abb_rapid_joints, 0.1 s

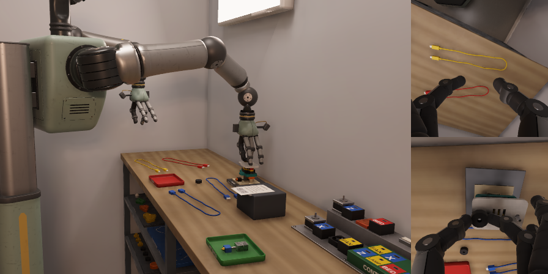R joints 103 13 -128 55 -66 30 -118, 685 -195 107, 0 0 -100, -29 -96 0, 19, tips 0 -19 145, 23 78 145, 0 18 146, -23 78 145. L joints 128 49 -127 110 -75 20 55, 503 305 209, 0 -1 -100, 0 100 -1, 39, tips 0 29 145, 23 -102 129, 0 -28 146, -23 -103 129. Torso joints 770. Base. Camera -393 -1235 431, 63 76 -16, 77 -64 2
T_ROB_R: MoveAbsJ [102.7,12.7,-128.5,55.1,-66.4,29.8,-118.5], vmax, fine, tool0;
T_ROB_R: g_MoveTo 19.4;
T_ROB_R: Set_thumb [0.0,-19.3,144.6];
T_ROB_R: Set_index [23.0,77.5,145.1];
T_ROB_R: Set_middle [0.0,17.8,146.0];
T_ROB_R: Set_ring [-23.0,78.1,145.3];
T_ROB_L: MoveAbsJ [128.3,49.5,-127.3,109.7,-75.2,20.3,55.2], vmax, fine, tool0;
T_ROB_L: g_MoveTo 39.2;
T_ROB_L: Set_thumb [0.0,29.1,145.0];
T_ROB_L: Set_index [23.0,-102.5,129.1];
T_ROB_L: Set_middle [0.0,-27.8,146.4];
T_ROB_L: Set_ring [-23.0,-102.6,129.0];
Set_torso [769.8];
Set_base [0.0,0.0,0.0];

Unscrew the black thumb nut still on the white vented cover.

T_ROB_R: MoveAbsJ [104.9,11.9,-133.7,57.8,-61.5,33.0,-142.3], vmax, fine, tool0;
T_ROB_R: g_MoveTo 6.0;
T_ROB_R: Set_thumb [0.0,-20.3,144.6];
T_ROB_R: Set_index [23.0,77.2,145.2];
T_ROB_R: Set_middle [0.0,16.8,146.0];
T_ROB_R: Set_ring [-23.0,78.0,145.3];
T_ROB_L: MoveAbsJ [128.4,49.5,-127.3,109.8,-75.2,20.3,55.2], vmax, fine, tool0;
T_ROB_L: g_MoveTo 39.9;
T_ROB_L: Set_thumb [0.0,30.2,145.1];
T_ROB_L: Set_index [23.0,-102.4,128.9];
T_ROB_L: Set_middle [0.0,-28.1,146.4];
T_ROB_L: Set_ring [-23.0,-102.9,128.7];
